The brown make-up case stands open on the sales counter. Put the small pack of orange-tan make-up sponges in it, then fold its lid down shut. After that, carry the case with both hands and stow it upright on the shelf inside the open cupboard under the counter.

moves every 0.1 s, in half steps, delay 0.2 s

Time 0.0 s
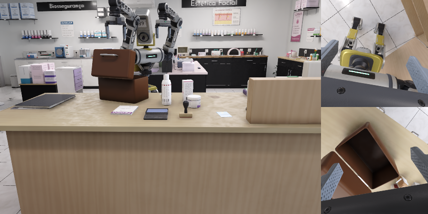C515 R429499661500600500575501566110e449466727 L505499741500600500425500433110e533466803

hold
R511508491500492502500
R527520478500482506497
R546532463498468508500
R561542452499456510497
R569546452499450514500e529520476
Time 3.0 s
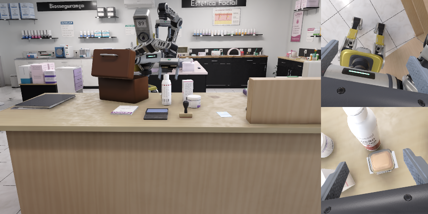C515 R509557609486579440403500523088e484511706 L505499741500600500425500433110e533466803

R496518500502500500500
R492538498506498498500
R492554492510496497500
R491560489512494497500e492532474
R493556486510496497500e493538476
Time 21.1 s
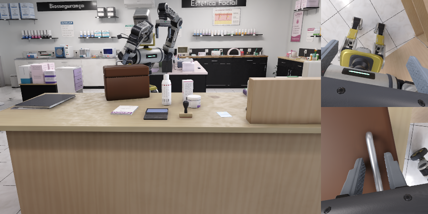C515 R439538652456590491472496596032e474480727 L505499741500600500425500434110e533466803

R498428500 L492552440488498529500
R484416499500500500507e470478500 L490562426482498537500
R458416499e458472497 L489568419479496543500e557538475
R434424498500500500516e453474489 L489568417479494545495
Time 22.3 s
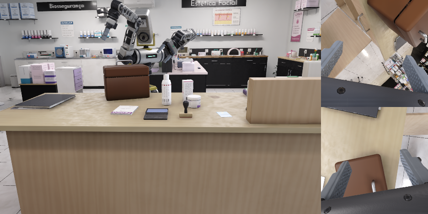C515 R408499651456590492472496596079e450468722 L499534697434565462461427443097e562496785

R412452495 L487566419476486530500
R416456495 L485568419476486528500
R434468496 L479568421477486523500
R454478497500500502503 L475568423479486519500
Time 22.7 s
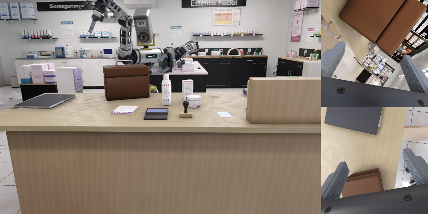C515 R391489650457590492472496596088e436468716 L497546681426542448483413454090e566520775

R478488497 L472566430483488515500
L468564436487490513500
R500500500 L469552452492492506500
L474538470
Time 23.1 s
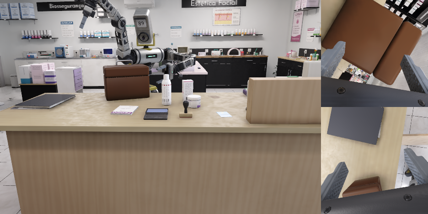C515 R378483649456590492472495596091e426471711 L493561665426521436502406467090e558546766

L487518485
hold
L500500498
hold
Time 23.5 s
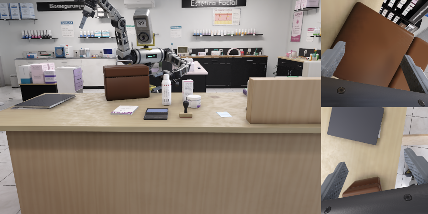C515 R377483649456589492472495596091e426471711 L486571656428515432508405471090e547555761

hold
R498502500
R490506503504502504500
R478510503509508509500
R466516504513512513500
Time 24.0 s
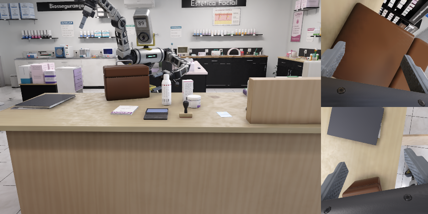C515 R377483649456589492472495596091e426471711 L486571655428515432508404471090e547555761

R456522507517514517500
R447522515521518523500
R439520522526520528500
R433514526532524534500
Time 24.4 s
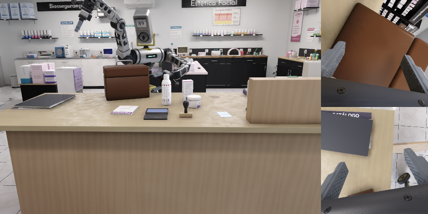C515 R369487651446584506483482597091e426474706 L486571655428515432508404471090e547555761

R432506532536526538500
R432494540541528542500e499552448
R439478546543530547500e499560448
R451460547547532553500e495564450
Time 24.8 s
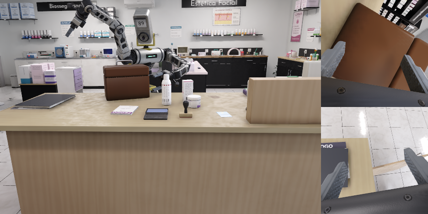C515 R355489657431563536508457590091e425481697 L486571655428515432507405471090e547555761

R465444546552534557500e491570450
R484428539556536559500e483574455
R508414528558538563500e478578461
R535406512560540566500e474578468
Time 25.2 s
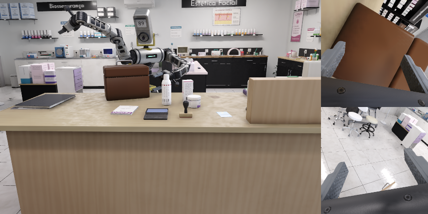C515 R345479668429514569549440563091e424495686 L486571655428515432508405471090e547555761

R564404492562542568500e468580474
R590412468564542572500
R613430443565544574500
R631454420563544576500e455570493
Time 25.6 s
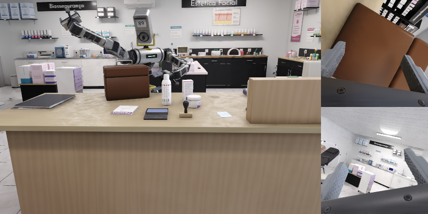C515 R355459668461450578589456516091e418512679 L487571655428515432507404471090e547555761

R642484401561544578500e450570501
R645520385559544579500e448562507
R641558375555542579500e453548513
R629594374553540579500e449542515
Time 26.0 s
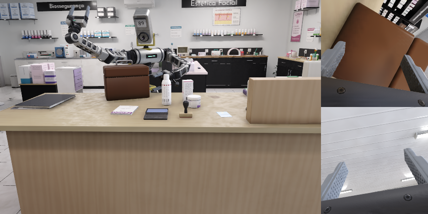C515 R384452650524415547596514477091e409527678 L486571655428515432507404471090e547555761

R611624379549538579500
R587650389547536579500
R562668404543532578500
R537676420539528574500
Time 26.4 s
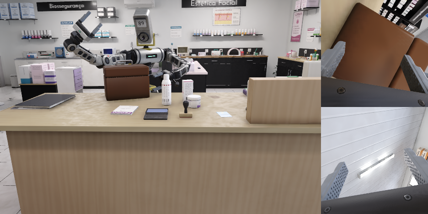C515 R410474623577436501561573470091e399537681 L486571655428515432507404471090e547555761

R512676437536526570500e455512525
R493668454532522566500e457504525
R476656471530518560500
R467640482525514555500
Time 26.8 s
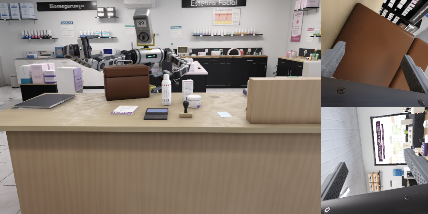C515 R416512607595489471508599488091e391541685 L487571655428515432508405471090e547555761

R461620492523512549500
R458600499519510541500
R460580504516508535500
R468560506512504525500
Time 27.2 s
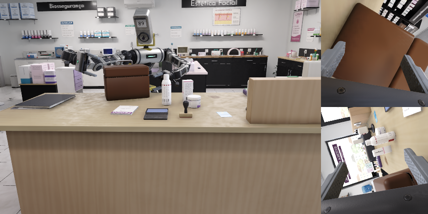C515 R409541604588531464470595508091e385541689 L487571655428515432508405471090e547555761

R478540505509502517500
R488522503505502510500
hold
hold
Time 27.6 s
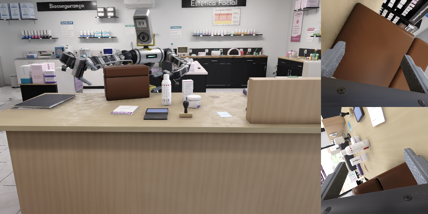C515 R403552605580548464454587516091e383540691 L486571655428515432508405471090e547555761

hold
hold
R495520510502498496500e485496511
R491538519506496492500e477492519
R489542525505496488500e477494519
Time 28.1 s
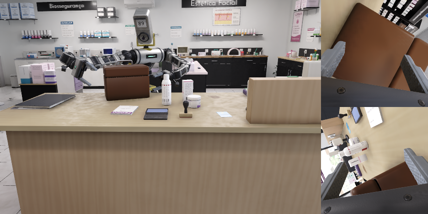C515 R402553605579549464454587517091e382540691 L486571655428515432508404471090e547555761

R492534529505494484500e483502517 L500500500e498500500
R494532532507492482500e489512513 Le496502500
R492530537507492478500e491528513 Le498502500
R495528544504490474500e489542515
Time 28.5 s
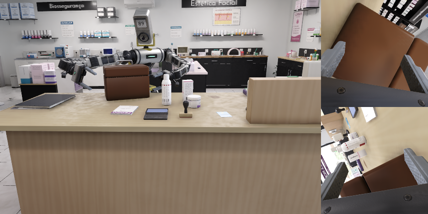C515 R401561609585543469461590518091e377539695 L487571655428515432508404471090e547555761

R497528552504488470500
R504524558504488468500
R509522556502488470500 L496500496
R515518549501492478500 L485500489
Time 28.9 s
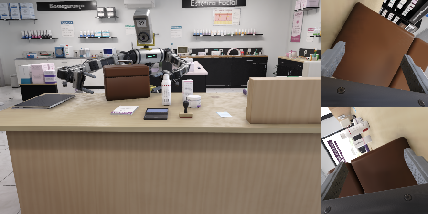C515 R400567619593527476478595519091e375547698 L486571655428515432507404471090e547556761

R526514536499494486500 L475500483
R533508522 L471502484
R537502510 L473502488
R532500506502500498500 L477500491
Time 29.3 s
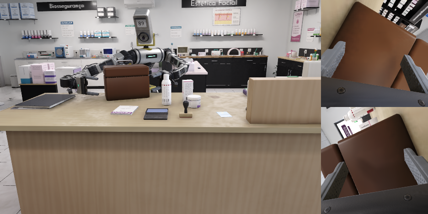C515 R403571629598511482493598519091e371557707 L483571653428515432507404471090e544556759

R524500507 L480500493
R518500505500500500500 L482500493
R516500505 L484500495
R514500505 L480500497500502500500
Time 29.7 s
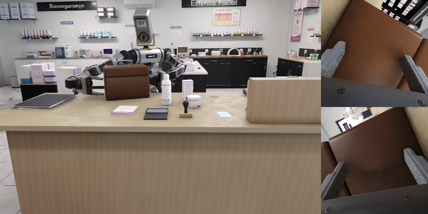C515 R410571631598509483494598520091e370560711 L478571651428515432508404471090e539556757

R518500507 L474500498
R520500507 L470500498
R522496505 L466496498
R522488505 L466486500
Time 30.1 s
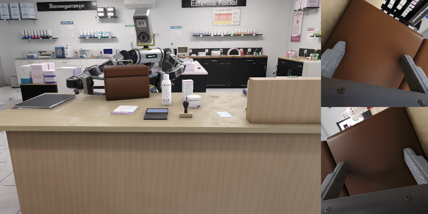C515 R411571631598509481494598520091e369561712 L478571650429515431508405471090e538555757

R522478505 L464478502
R520468507 L462468504
R521466509 L462464506
R522470507 L462466506
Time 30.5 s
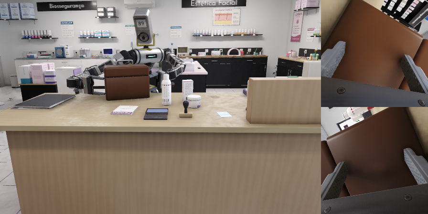C515 R411570631598509481494598520091e369561713 L479571649430516430508405471090e538554756

R522476505 L462472506
hold
hold
hold
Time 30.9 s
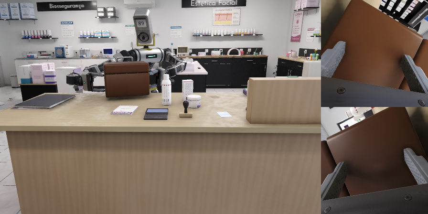C515 R411565631598510481494598520091e368560713 L479566649430516430508405471090e539551756

R520486527 L463484524
R519480551 L463478544498510502500
R516476573 L462474564498512502500
R515478583 L462474574498512502500
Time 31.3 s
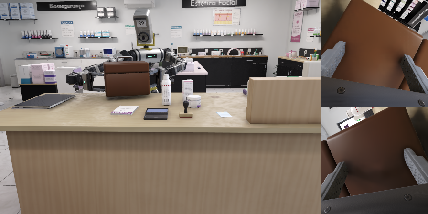C515 R411565632598510481494598520091e368560715 L479565650430516430508405471090e541551757

R513482589 L461478581498512502500
R514482593500496498500 L463478582498512500500
R514486593 L465480582498512500500
R514486593e503528576 L465482582498512502500
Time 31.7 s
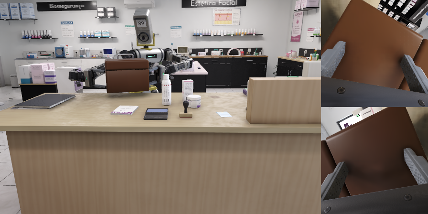C515 R410561648598510480494598520091e364566730 L478562664428515432507405471090e554548763

R514488593e512536573 L465486582498512502500
R514490595500496498500 L465486582498512500500
R512494595e525534575 L465488584498512500500
R512494593500496498500e532536568 L465490584500512500500
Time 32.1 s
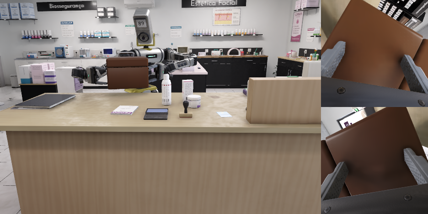C515 R408559666597509480495598520091e364572747 L477560680425515435507405471090e564543771

R512498591e532528570 L467494582500512502500
R510500592 L467498582498512502500
R508506592498498498500 L465504580498512502500
R503512588 L463510576498512500500
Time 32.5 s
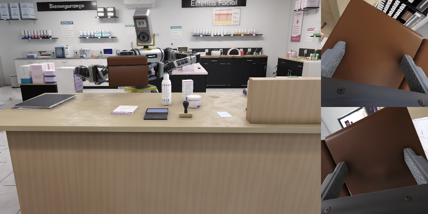C515 R406559685597508478496598521091e370578764 L475559697423515438505405470090e571539779

R499526578500498498500 L456522567500510500500
R494536562 L451534557500510500500
R495538544500498500500 L452534541
R500530528 L460528526500508502500
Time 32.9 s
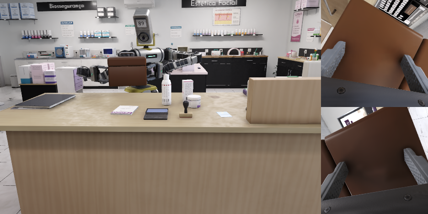C515 R403563703597508477497598520091e377579780 L472563712420515441504404471090e574540784

R509516513 L467514514e485526485
hold
hold
R520498503
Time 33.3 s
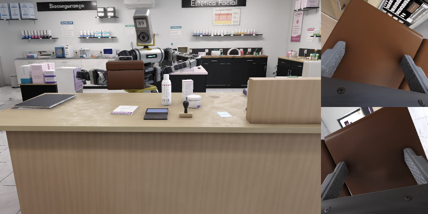C515 R399569709597508476497598521091e380580784 L468570717419515443504405470090e574546784

hold
R520502503 L478496507
R520506503e506516500 L478502507e491508487
R518514503e504524500 L476510507e491516485
R518520501e504528500 L476516505e491524485
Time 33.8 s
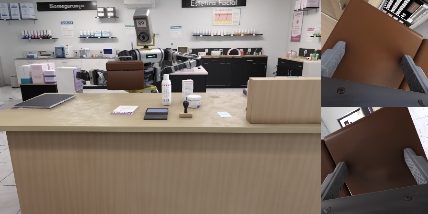C515 R399570709597508476497598521091e381580784 L468570717419515443504405470090e574547784

R518524501e504532500 L476522505e491528485
R520532503e504538500 L478528505e491534487
R520538503e504544502 L476534507e491542487
R520544501e506548502 L476540507e491546487
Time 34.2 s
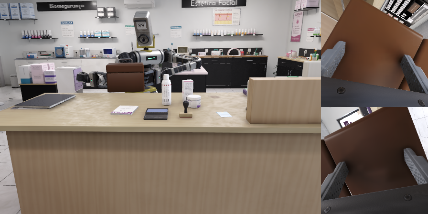C515 R399574709597508476497598521091e381585784 L468574717419515443504405470090e574552784

R518548501e506548500 L476544507e489550487
R520546503e506548502 L476542505e489548487
R520542503e506548502 L478538505e491544487
R518538503e504546500 L476534507e491540485
